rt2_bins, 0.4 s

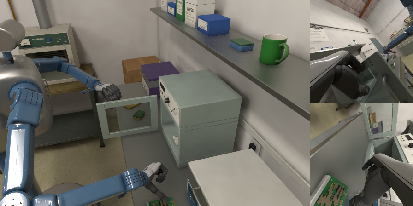R 545 -698 67, 56 -32 -77, 49 87 0, 83, tips 21 -4 177, 22 137 178, 9 62 105, -14 57 94, -31 56 84. L 540 -69 246, 16 -74 -65, -14 64 -76, 56, tips 22 -28 177, 30 -105 178, 6 -106 178, -18 -106 173, -39 -108 155. Camera 132 -1372 1051, 42 74 -52, 86 -51 -4

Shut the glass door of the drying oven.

0 128 128 128 128 128 128 100 128 128 128 128 128 128 128 128 128 128 128 128 128 128 128 111 62 128 128 129 149 151 128 128 128 128 128 128 128 128 128 128 128 128 128 128 128
